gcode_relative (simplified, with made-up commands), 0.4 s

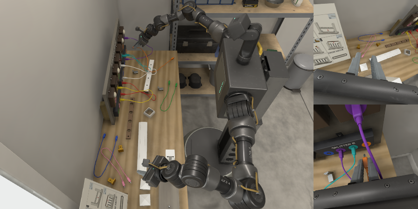R 701 -535 901, 66 6 -74, 8 -100 -1, 12. L 491 544 1176, 64 -30 -71, -42 -91 0, 26. Base. Camera 399 877 2101, 5 -58 -81, -100 -9 0

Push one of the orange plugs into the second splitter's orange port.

T1 G91 G1 X21.5 Y-2.3 Z-31.4 A-0.4 B0.1 C0.0 S0.0
